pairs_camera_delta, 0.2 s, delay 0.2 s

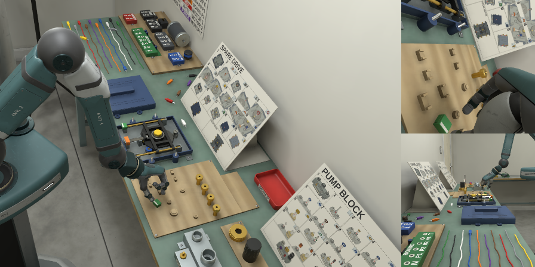R -136 191 1353, 17 88 45, 73 -42 54, 16, tips 15 25 124, 15 68 125, 6 44 74. Base. Camera 1109, 12 -73 -67

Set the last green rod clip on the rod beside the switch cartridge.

position x=+1 y=+5 z=+1 rotation rx=-0.3 ry=+0.0 rz=-0.1 grip=+1 thumb thumb_x=+0 thumb_y=+0 thumb_z=+0 index index_x=+0 index_y=+0 index_z=+0 middle middle_x=+0 middle_y=+0 middle_z=+0
